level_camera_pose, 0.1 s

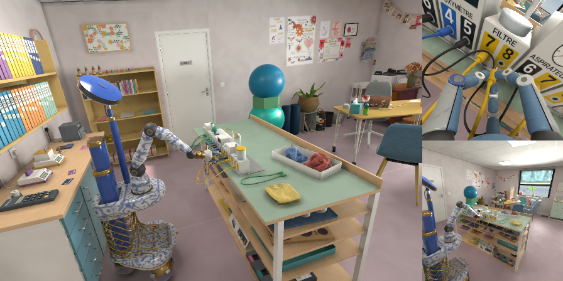R -4 756 1600, 77 39 51, 51 10 -85, 12, tips 0 -14 145, 12 6 145, -11 9 146. Base. Camera 1660, -3 36 93, 100 8 0
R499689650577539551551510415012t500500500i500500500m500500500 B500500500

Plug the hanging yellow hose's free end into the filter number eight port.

R500689650581536546546509412000t500518491i479489485m521485484
